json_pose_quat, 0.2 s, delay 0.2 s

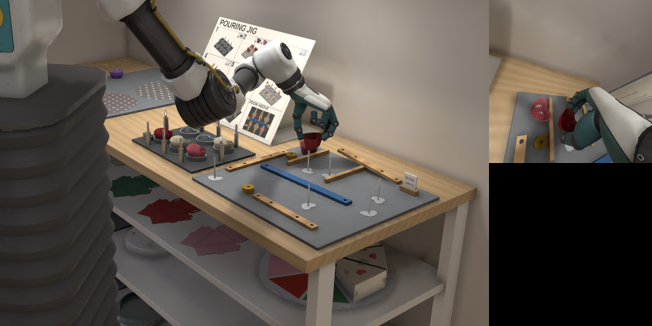R 451 -550 880, 0 0 -100, 25 -97 0, 42, tips 15 18 124, 24 75 125, 6 73 125, -10 41 57, -21 40 52. Base. Camera -1126 -577 1447, 92 11 -38, 13 -99 1
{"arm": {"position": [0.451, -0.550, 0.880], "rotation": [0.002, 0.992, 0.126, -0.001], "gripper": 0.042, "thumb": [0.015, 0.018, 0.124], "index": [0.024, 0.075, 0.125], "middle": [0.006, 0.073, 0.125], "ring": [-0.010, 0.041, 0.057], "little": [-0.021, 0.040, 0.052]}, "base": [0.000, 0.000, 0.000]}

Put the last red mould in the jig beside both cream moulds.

{"arm": {"position": [0.473, -0.478, 0.904], "rotation": [0.003, 0.960, 0.279, -0.001], "gripper": 0.027, "thumb": [0.016, 0.030, 0.123], "index": [0.023, 0.069, 0.124], "middle": [0.006, 0.068, 0.123], "ring": [-0.010, 0.043, 0.056], "little": [-0.022, 0.041, 0.051]}}
